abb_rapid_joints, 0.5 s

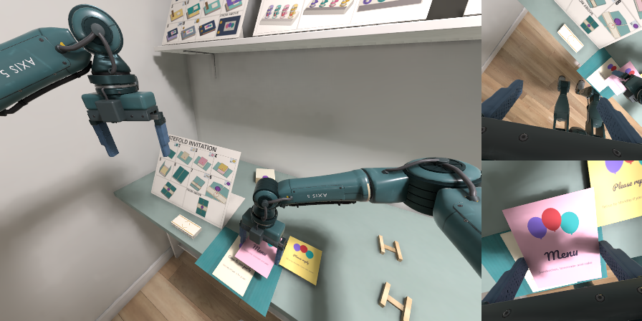R joints 91 24 -107 102 -88 72 110, 407 -56 60, -7 3 -100, -55 -83 1, 105. L joints 112 45 -80 92 -72 115 -127, 445 230 373, 0 0 -100, 0 -100 0, 110. Torso joints 381. Base. Camera 120 0 534, 87 0 -50, 0 -100 0
T_ROB_R: MoveAbsJ [91.0,24.3,-107.5,101.8,-88.3,72.0,110.2], vmax, fine, tool0;
T_ROB_R: g_MoveTo 105.3;
T_ROB_L: MoveAbsJ [112.4,44.6,-79.7,91.6,-71.8,114.9,-127.4], vmax, fine, tool0;
T_ROB_L: g_MoveTo 110.0;
Set_torso [381.1];
Set_base [0.0,0.0,0.0];

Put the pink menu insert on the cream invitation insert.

T_ROB_R: MoveAbsJ [90.5,15.7,-107.3,93.2,-86.6,71.7,108.0], vmax, fine, tool0;
T_ROB_R: g_MoveTo 103.0;
T_ROB_L: MoveAbsJ [112.5,44.6,-79.7,91.4,-71.7,115.0,-127.4], vmax, fine, tool0;
Set_torso [379.8];
Set_base [0.1,0.1,0.0];
